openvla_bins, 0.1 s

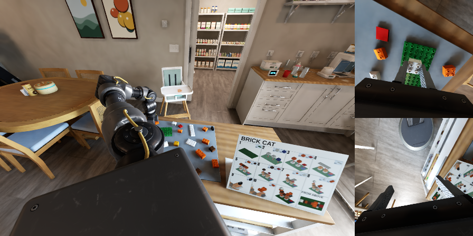R 340 302 137, 0 78 63, -39 -58 72, 110. L -183 77 901, 0 78 62, -6 -62 78, 31. Base. Head 67 39. Camera 691, 0 -78 -63

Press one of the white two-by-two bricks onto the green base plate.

128 128 128 128 128 128 255 128 129 130 128 129 129 0 128 128 128 128 128
